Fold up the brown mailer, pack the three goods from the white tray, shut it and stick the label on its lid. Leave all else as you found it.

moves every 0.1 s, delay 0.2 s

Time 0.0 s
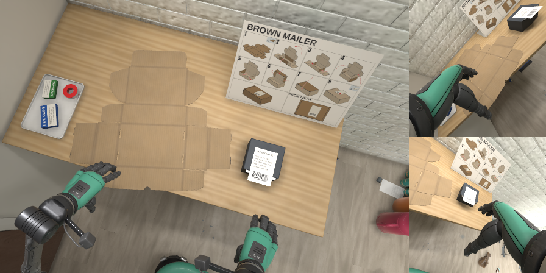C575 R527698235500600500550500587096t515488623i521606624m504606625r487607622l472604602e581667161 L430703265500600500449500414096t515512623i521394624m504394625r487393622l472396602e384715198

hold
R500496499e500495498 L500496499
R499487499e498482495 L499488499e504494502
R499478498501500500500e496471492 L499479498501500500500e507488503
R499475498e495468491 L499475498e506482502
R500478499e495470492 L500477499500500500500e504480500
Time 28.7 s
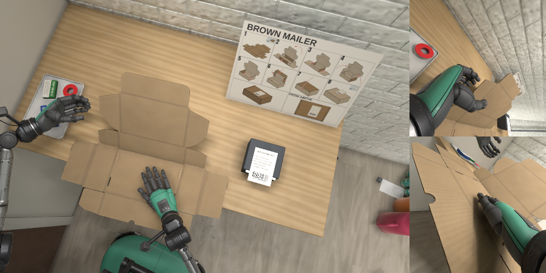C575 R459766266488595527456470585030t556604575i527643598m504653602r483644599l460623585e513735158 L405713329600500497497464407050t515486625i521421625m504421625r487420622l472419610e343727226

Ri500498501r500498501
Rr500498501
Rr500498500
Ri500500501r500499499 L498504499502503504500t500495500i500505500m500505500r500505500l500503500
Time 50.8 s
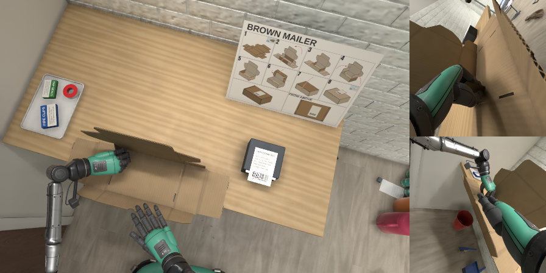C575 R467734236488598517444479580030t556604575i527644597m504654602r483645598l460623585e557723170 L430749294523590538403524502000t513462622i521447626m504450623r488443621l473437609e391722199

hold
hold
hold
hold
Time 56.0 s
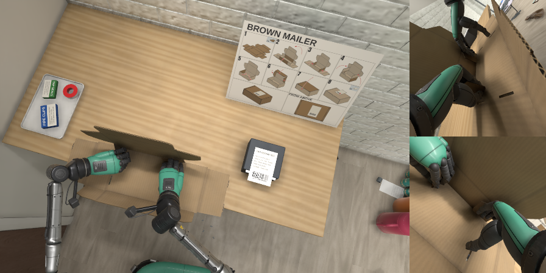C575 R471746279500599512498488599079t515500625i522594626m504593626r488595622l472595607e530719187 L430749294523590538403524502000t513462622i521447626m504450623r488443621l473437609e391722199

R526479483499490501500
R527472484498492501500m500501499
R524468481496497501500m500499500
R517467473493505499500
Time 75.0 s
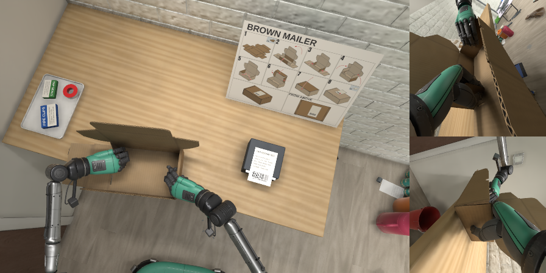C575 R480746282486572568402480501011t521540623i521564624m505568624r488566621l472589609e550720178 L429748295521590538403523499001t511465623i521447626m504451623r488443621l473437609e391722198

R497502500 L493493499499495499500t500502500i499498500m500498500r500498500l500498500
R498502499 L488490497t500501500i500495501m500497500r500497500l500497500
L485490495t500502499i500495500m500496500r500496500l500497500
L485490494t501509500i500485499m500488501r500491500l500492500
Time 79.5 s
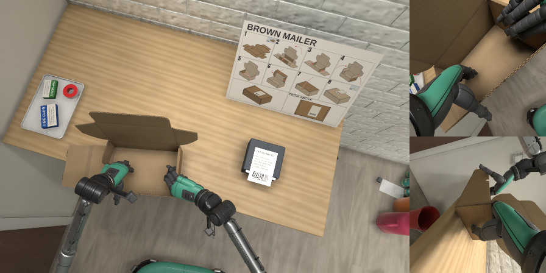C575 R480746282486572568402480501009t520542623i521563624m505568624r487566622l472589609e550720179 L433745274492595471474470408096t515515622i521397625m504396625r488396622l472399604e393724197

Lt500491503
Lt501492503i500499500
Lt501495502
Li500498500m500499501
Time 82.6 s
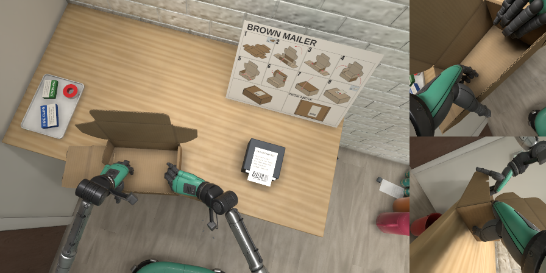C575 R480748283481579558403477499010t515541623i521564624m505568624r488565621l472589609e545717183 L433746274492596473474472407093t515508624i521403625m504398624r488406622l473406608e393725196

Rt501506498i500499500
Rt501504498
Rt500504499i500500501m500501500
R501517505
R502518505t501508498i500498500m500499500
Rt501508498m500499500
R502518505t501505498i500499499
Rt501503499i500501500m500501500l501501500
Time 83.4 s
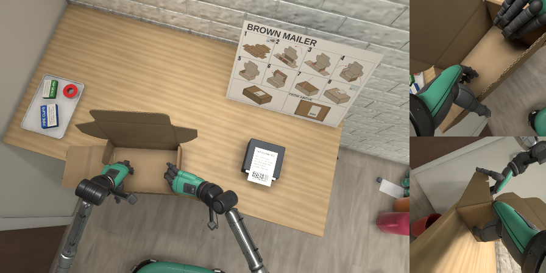C575 R479748284480579558403477499011t515540623i521563625m505568624r488565621l472589609e545717184 L433746274493596473474472408093t515508624i521402625m504398624r488406622l473406608e393725196

Rt501501500i500502501m499502501
Rt501503499i500501500
R502517505i500499500m499500500l500501500
R502513505501499499500t500502499m501499499
R501510505t500500499i500500499m501500499r500501500
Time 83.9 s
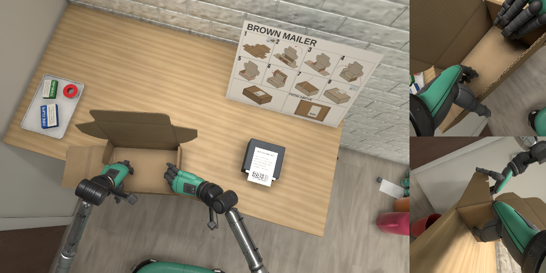C575 R479748284480579558403477498014t515539623i521566625m504570625r488564621l473589609e545717184 L433746274493596473474472408093t515508624i521403626m504398624r488406622l473406608e393725196

R500506505501499499500t500499500i500501500m501501500r500502500l500501500
R500502505t500498500i500502500m500503500r500503500l500502499
R499499504501499500500t500498500i500503500m500503500r500503500l500503499e502497502
R499496504501499500500t500490501i500507500m500506500r500507500l500506498
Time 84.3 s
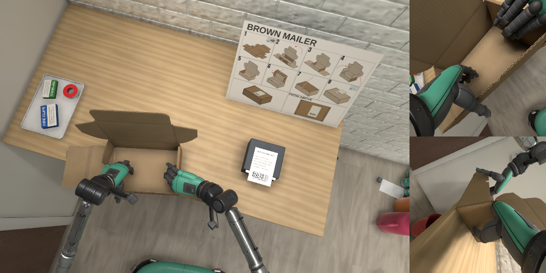C575 R479748284480579557403477497015t515537623i521566624m505570624r488565621l473590609e545717184 L433746274493596473474472408092t515509624i521403626m504399624r488406622l473406608e393725196

R499494503t500480501i500512500m500509501r500507500l500508497
R499494502500499500500t500483501i500512500m500507501r500508500l500506497
R499497501i500509500m500502500l500503499
R499499501t500497500m500498500l499500500
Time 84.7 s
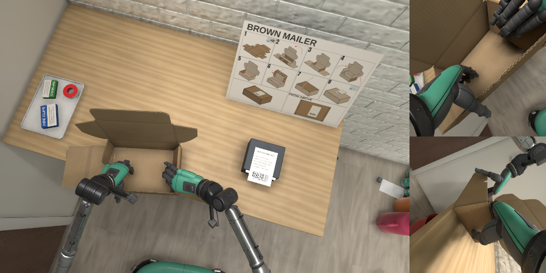C575 R479745285479579558403478496040t515523624i521578625m505578625r488573621l473596607e545716185 L433746274493596473474472408093t515509624i521404626m504400624r488406622l473406608e393725196

Rl499499500
Ri500498500m499497500l500498501
Ri500496500l500497501
Ri500495501l500496502
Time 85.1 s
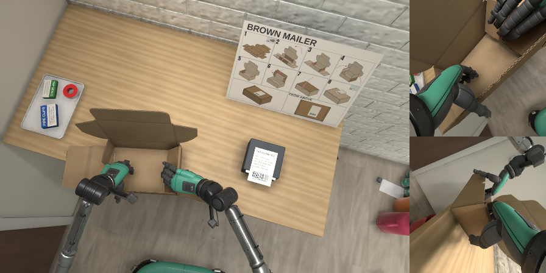C575 R478744284479579558403477495050t515517624i521584625m504579625r488577621l472595607e545715185 L433746274493596473474472407093t515509624i521404626m504400624r488406622l473406608e393725196

Rm500497500l500496502
Ri500496500l500496501
R501502501i500496500
hold
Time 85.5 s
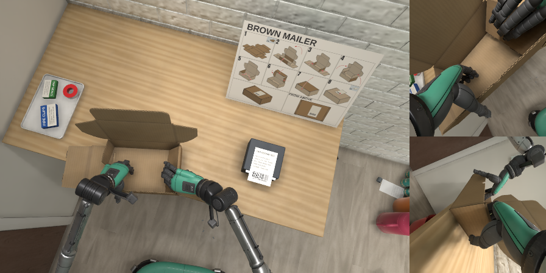C575 R478744284479579558403477495047t515517624i521581626m504576626r488577621l472590609e545715185 L433746274493596473474472407093t515509624i521404626m504400624r488406622l473406608e393725196

Rl500497500
Rl500496500
Ri500497499l500496500
Rt500499500m501498499
R499502503496500498500t500504501i500499500m500494500r500495500l500494500
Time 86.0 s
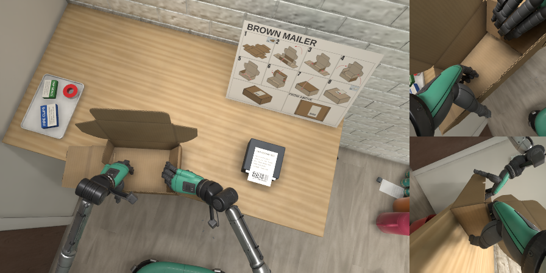C575 R479745284479579558403477495046t515517624i521579626m504576626r488577621l472585609e545716185 L433746274493596473474472407093t515509624i521404626m504400624r488406622l473406608e393725196

R497503505491501496500t500504500m500495500l500494500
R495504506487502494500t500504500m500501500r500495500l500494500
R494505507486502493500t500505500i500501500r500496500l500494500
R494505507486502493500r500496500l500494500
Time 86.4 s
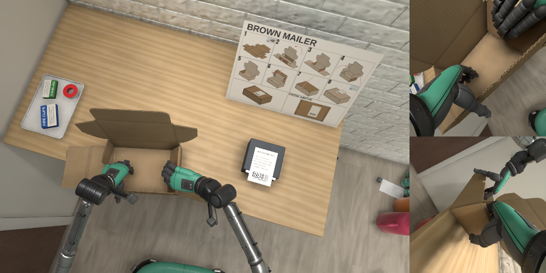C575 R478746285483586549402482499040t515520624i521578626m504573625r488572621l472578609e542712189 L433746274493596473474472407093t515509624i521404626m504400624r488406622l473406608e393725196

R495504507486502493500t500504500r500496500l500494500
R495504507487502493500t500504500r500501500l500494500
R496504506488503494500t500505500l501495500
R498504505491502494500t500508498i500495499m500498499r500503500l501504500
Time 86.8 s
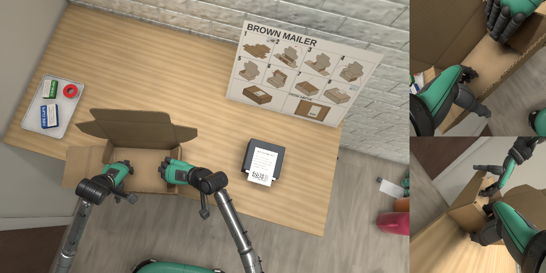C575 R476747287493595531400492504038t515525625i521579626m504575625r488569621l472570609e532703197 L433746274493596473474472407093t515509624i521404626m504400624r488406622l473406608e393725196

R499503504494502495500t502525492i500486498m500493498r500499500
R500503503496501495500t504538483i500479496m500489497r500495499
R500503502497501496500t505539480i499481495m500490497
R497502502498500496500t505535482i499483495m500490498r500495499l500499500
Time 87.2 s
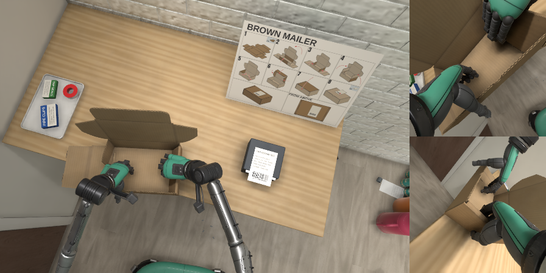C575 R477749287502598521400500508019t515535622i521568624m504569623r488569621l473574609e525697200 L433746275492596473475472407092t515509624i521404626m503400624r488406622l473406608e393725196

R495501501498500497500t505530484i499485495m500492498r500496499l500495500
R494500501499500497500t505527487i500486496m500492499l500494500
R495500501t505527486i500486495m501492498r500497500l500494500e499494502
R497500501500500499500t505528485l500496500
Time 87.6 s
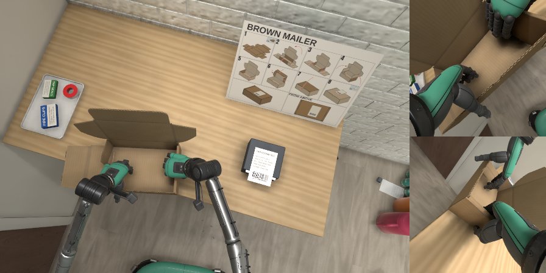C575 R479749287508598518401506509004t515543620i520562623m504562622r488564620l473570609e522694201 L433746275493596473475472407092t514510624i520404626m503400624r488406622l473406608e393725196

R498501501500500499500t505530484i500485494m500491497r500498500l500496500
R498501501500500499500r500497499
R499501501500500499500
Rm501490496r500496499
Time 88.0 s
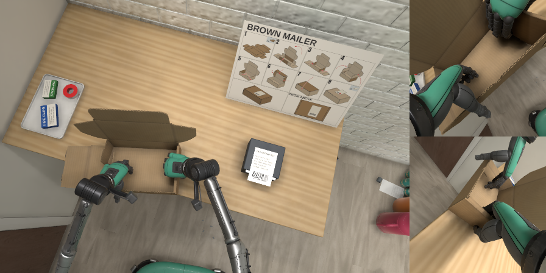C575 R479749287510598518401508509004t515544621i522562623m504562623r488563620l473564609e523693201 L433746275493596473475472407093t514510624i520404626m503400624r488406622l473406608e393725196

hold
hold
Rt505528485m500489496
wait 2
R500501501505499503500t505526486i499486495r501496499
R501500500510497507500t503518492i499491497m501492497r501497499
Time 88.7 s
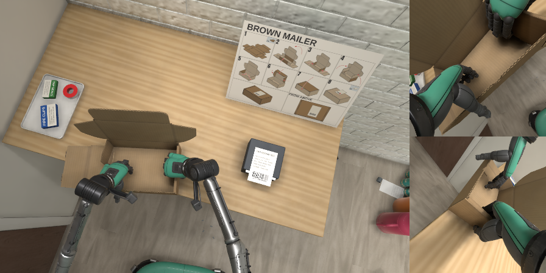C575 R479749287510598519401508509004t515543621i522562624m504562624r487563621l473564609e523693201 L433746275493596473475472407093t514510624i520404626m503400624r488406622l473406608e393725196

R501498499513497509500t502514494i499493498m501493497
R501497499513497509500t502510496i499494498m500494497
R501496500514497509500t502507497i499495498r500498499
R502495500514496509500t501508498i499495499m500493497l500499500
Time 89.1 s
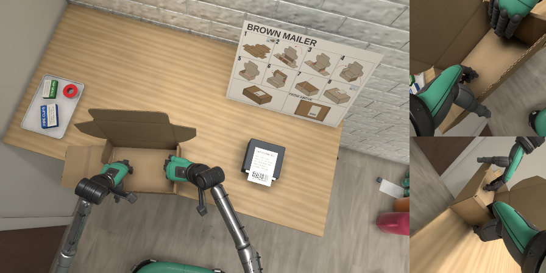C575 R479749287499594535400497505005t516543622i521562624m504562624r488563621l473564609e536702196 L433746275493596473475472407092t514510624i520404626m503400624r488406622l473406608e393725196

R502496500513496509500t500508498i500496499m501494498r500499500l500498500
R503496501512495509500t500508497i500497499m501495498
R503496502512495508500t499508497i500497499l500499500
R503496502513495508500m500495498
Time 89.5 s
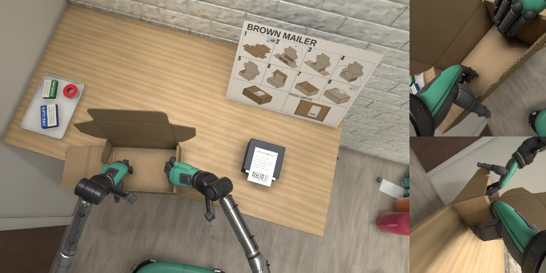C575 R479747288485585551401485497006t517541623i521562624m505562624r488563621l472564609e542709191 L433745275493596473475472407093t514510624i521404626m503400624r488406622l473406608e393725196

R503497501513495508500i500498500
R504497501512495508500t497509497r499500500l501499500
R504499501508496505500t494511496i500499500m500497498
R504500500504497503500
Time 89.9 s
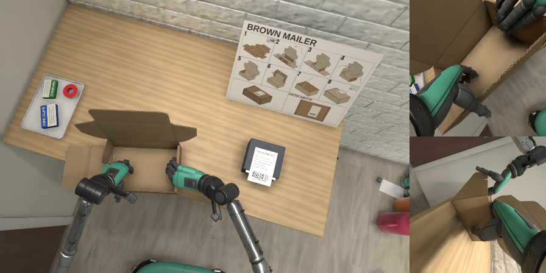C575 R479745289474573563404477488010t521537624i521562624m505561624r488562621l473564609e544714186 L433746275493596473474472407093t516510624i521403626m504400624r488406622l473406608e393725196

Rm500496498
Rt492513495i500496499
R503502500
R503505500
R504509499
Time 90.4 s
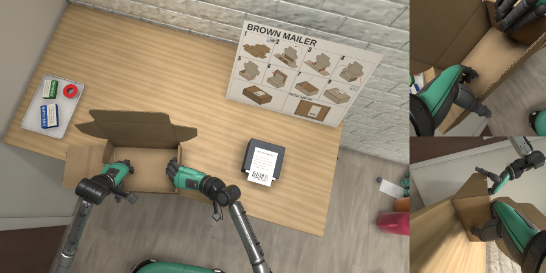C575 R479745289474571565404476487011t519536624i521564624m505562624r487563621l473564609e544715186 L433746275493596473474472407093t516509624i521403626m504400624r488406622l473406608e393725196

R504513499
R504516499t494513496i500498500
R505518499
R505519499t499515495i500496499m500498500l499499500
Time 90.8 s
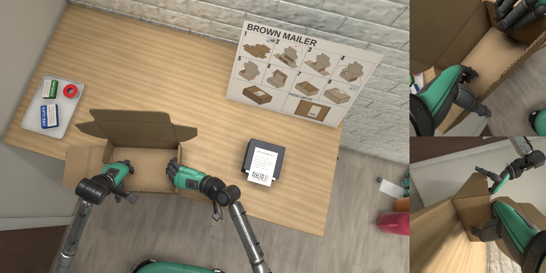C575 R479746289473571565404475488011t517536624i521563624m504561624r487563621l473564609e543715186 L433746274493596473474472408093t516509624i522403626m504399624r488406622l473406608e393725196

hold
hold
R504516500t500517494i500495499m500497499l500498499 L500498502496497501500t500498500i499501500
R504513499t500519493i500494499m500496499r501499500 L500487504496495501500t500491502i499504501m500503502
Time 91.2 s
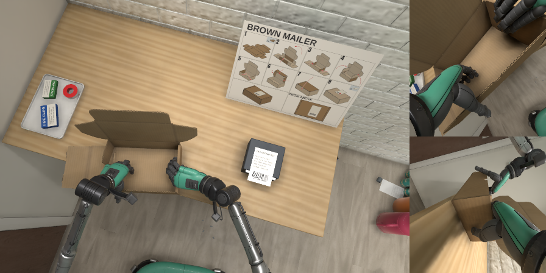C575 R479746289474572565404475489011t517537624i520563624m504562624r487563621l472564610e543715186 L433746274493596473474472408093t515508624i522402625m504399624r488406622l473406608e393725196

R503510499t500519493i500494499 L499474506497495501500t500484503i500508501m500505501
R501507499 L498465506t500480503i500510501m500506501
R499505499 L494456505499499500500
R497503498 L490454504500501499500t499487500i500506500m500505500r500503500l500501500
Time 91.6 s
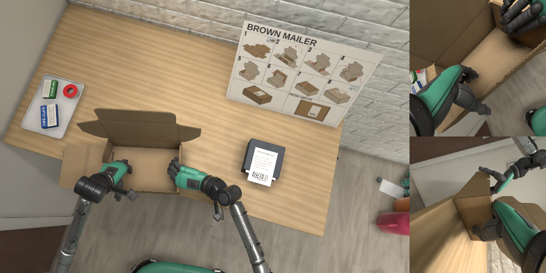C575 R481746289473572564404475488007t517539624i520561624m504561624r488562621l472562609e544716186 L433738275493595471479470407079t517499626i521409626m504403625r488406622l473406608e395721201

L487465505503507499500t499492499i500505500m500504500r500504500l500502501
L487480507505513498500t499493499m500504500r500504500
Ri500494498 L487494510508518498500t499494498i500504499m500504499r500504500l499501500
R499503499 L488501512509520498500t499494498i500505499m500505499r500505500l499503501
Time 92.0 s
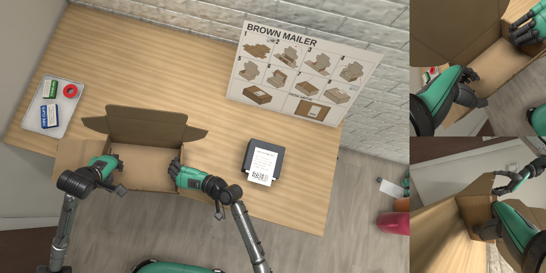C575 R480746289472571565404475486005t518541623i520561624m504560624r488562621l472562609e544716186 L429723277492596474473473408057t516484627i521417627m504409626r488409622l473409609e393716204

L492503509506514498500t499492497i500507498m500507499r500506500l500506501
L497502504503506499500t499484495i500514497m500515499r500510500l500510500
Lt499485496i500512498r500513500l500514500
Lt500487497i500509499m500510500r500512500l500511499
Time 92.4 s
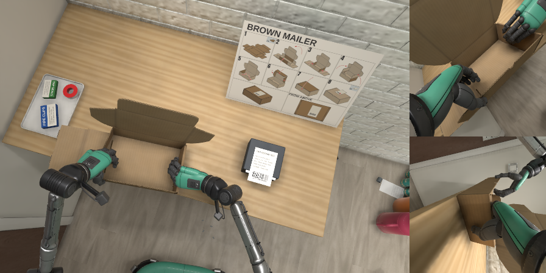C575 R480746289472571565404475486005t519540624i520561624m504558624r488562621l472562609e544716186 L425723281490598485452482414044t517479624i521424625m504416625r488416622l473414610e389716203

Lt499507502i500494502m500501501r500507500l500505500
R500500500500500500500 L500500501t499510502r500499500l500498500
Rt497517493 Lt498511502
hold
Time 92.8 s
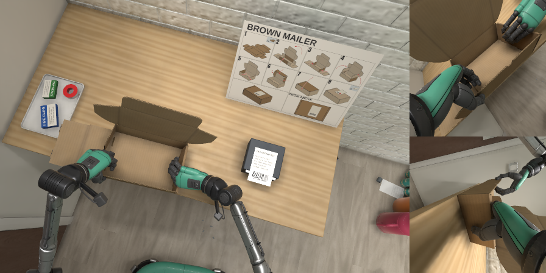C575 R480746289473571565404475487004t519540624i520561624m504558624r488562621l472562609e544716186 L425723281490599486452483414033t516477624i521430625m504427625r488429622l473427609e389716203

Ri500492498m500497499 Li500499500
hold
L500500499500501500500t499499499
R499501499501498501500 L495502505506513498500t499498499
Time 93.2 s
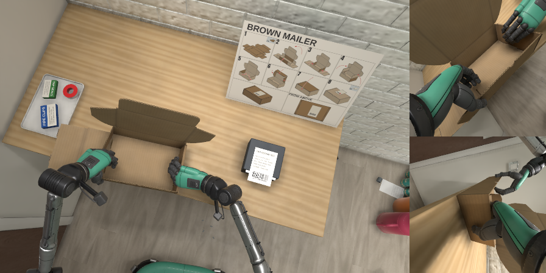C575 R480746289473571565404475487004t518541623i520562624m504559624r488562621l472562609e544716186 L425723281490599486452483414044t515485625i521426625m504426625r488426622l473424609e389716203

R499501497502497501500 L488504512514530496500t499497499
R498501497502497501500 L486505514517535496500
L489504512514529496500t499496500
L492502510512524497500t499495500
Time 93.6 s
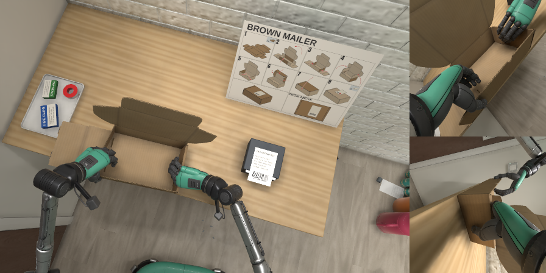C575 R480746289472570565404475486004t518540624i520561624m504557623r488562621l472562609e544716185 L422724285491600501430494429044t515485624i521426625m504426625r488426622l473424609e385717200

R499500498t496518493i501494498m500501500 L493502508511523497500t498495500
L493502507511523497500t498495500
L493502506511523497500t497496500
L493505509510521497500
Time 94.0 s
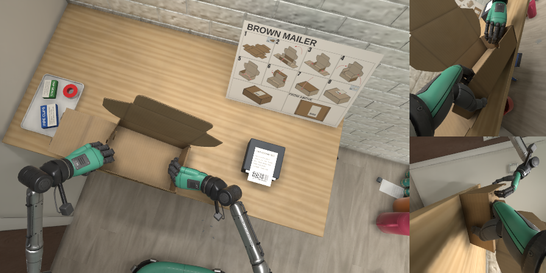C575 R480746289472570565404475486005t518539624i520561624m504557623r488562621l472562609e544716185 L419724289499598519409508458040t517481624i521426625m504426625r488426622l473424609e382716200

L493511512508518498500t495500499
L496511511505512498500t494502500
L499507507503506499500t493503500
Lt493504500
